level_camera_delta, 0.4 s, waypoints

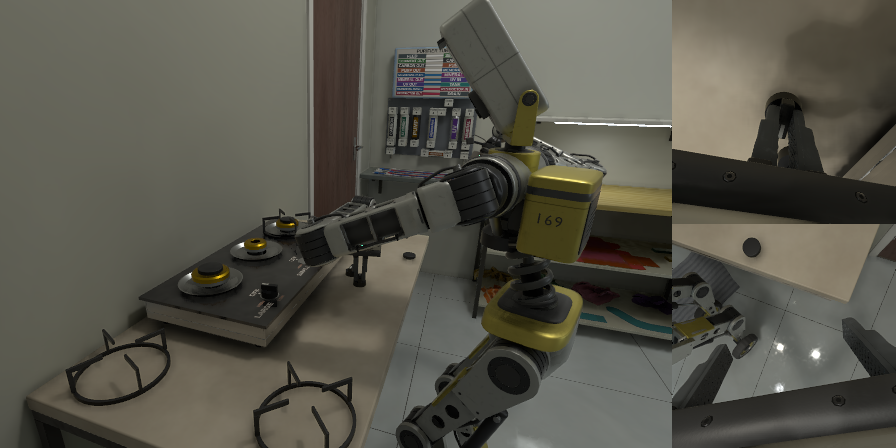R 475 283 1282, -45 88 -11, -23 0 97, 110. L 78 489 981, -1 100 0, -100 -1 9, 11. Base. Camera 517, 1 32 95, 100 -2 0

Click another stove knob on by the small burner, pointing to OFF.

R500500500500500500501 L500483500500498500489 B500500500
